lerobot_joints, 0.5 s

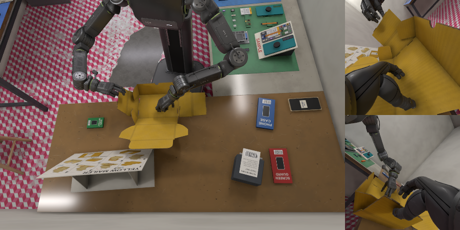R joints 51 43 -47 85 127 -66 -71, 522 -108 133, 0 59 -81, 0 81 59, 31, tips 13 17 105, 20 61 105, 5 60 105, -8 34 55, -18 33 50. L joints 50 47 -63 108 61 -55 -8, 506 112 16, 13 5 -99, -48 87 -2, 60, tips 13 -3 105, 20 -75 106, 6 -76 105, -8 -34 55, -18 -33 50. Torso joints 659. Base. Camera 935 375 1089, -34 -19 -92, -25 96 -11
{"right_j1.pos": 50.8, "right_j2.pos": 43.1, "right_j3.pos": -46.9, "right_j4.pos": 85.0, "right_j5.pos": 127.2, "right_j6.pos": -66.3, "right_j7.pos": -70.5, "right_grip.pos": 39, "right_thumb_x.pos": 12.6, "right_thumb_y.pos": 16.6, "right_thumb_z.pos": 104.6, "right_index_x.pos": 20.0, "right_index_y.pos": 60.6, "right_index_z.pos": 105.2, "right_middle_x.pos": 5.2, "right_middle_y.pos": 60.5, "right_middle_z.pos": 105.0, "right_ring_x.pos": -8.4, "right_ring_y.pos": 33.5, "right_ring_z.pos": 55.1, "right_little_x.pos": -17.8, "right_little_y.pos": 32.6, "right_little_z.pos": 49.6, "left_j1.pos": 50.4, "left_j2.pos": 46.7, "left_j3.pos": -63.5, "left_j4.pos": 108.4, "left_j5.pos": 61.1, "left_j6.pos": -55.4, "left_j7.pos": -8.4, "left_grip.pos": 74, "left_thumb_x.pos": 12.6, "left_thumb_y.pos": -3.2, "left_thumb_z.pos": 105.1, "left_index_x.pos": 19.9, "left_index_y.pos": -75.2, "left_index_z.pos": 106.0, "left_middle_x.pos": 5.6, "left_middle_y.pos": -75.8, "left_middle_z.pos": 105.2, "left_ring_x.pos": -8.1, "left_ring_y.pos": -34.0, "left_ring_z.pos": 55.2, "left_little_x.pos": -18.1, "left_little_y.pos": -32.9, "left_little_z.pos": 49.8, "t1.pos": 658.8, "forward.pos": 0.0, "left.pos": 0.0, "turn_left.pos": 0.0}

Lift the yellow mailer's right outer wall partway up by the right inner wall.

{"right_j1.pos": 59.5, "right_j2.pos": 35.5, "right_j3.pos": -57.0, "right_j4.pos": 92.6, "right_j5.pos": 112.4, "right_j6.pos": -58.8, "right_j7.pos": -52.0, "right_grip.pos": 36, "right_thumb_x.pos": 12.6, "right_thumb_y.pos": 19.6, "right_thumb_z.pos": 103.8, "right_index_x.pos": 20.0, "right_index_y.pos": 60.2, "right_index_z.pos": 105.2, "right_middle_x.pos": 5.3, "right_middle_y.pos": 61.3, "right_middle_z.pos": 105.1, "right_ring_x.pos": -8.5, "right_ring_y.pos": 33.6, "right_ring_z.pos": 55.0, "right_little_x.pos": -17.6, "right_little_y.pos": 32.6, "right_little_z.pos": 49.5, "left_j1.pos": 49.7, "left_j2.pos": 46.6, "left_j3.pos": -63.9, "left_j4.pos": 107.8, "left_j5.pos": 60.7, "left_j6.pos": -54.6, "left_j7.pos": -8.8, "left_grip.pos": 78, "left_thumb_x.pos": 16.6, "left_thumb_y.pos": -1.2, "left_thumb_z.pos": 104.1, "left_index_x.pos": 20.9, "left_index_y.pos": -77.2, "left_index_z.pos": 105.0, "left_middle_x.pos": 5.6, "left_middle_y.pos": -75.9, "left_middle_z.pos": 105.2, "left_ring_x.pos": -8.2, "left_ring_y.pos": -34.0, "left_ring_z.pos": 54.9, "left_little_x.pos": -17.6, "left_little_y.pos": -33.0, "left_little_z.pos": 49.8, "t1.pos": 658.5, "forward.pos": -0.1, "left.pos": -0.1, "turn_left.pos": 0.0}
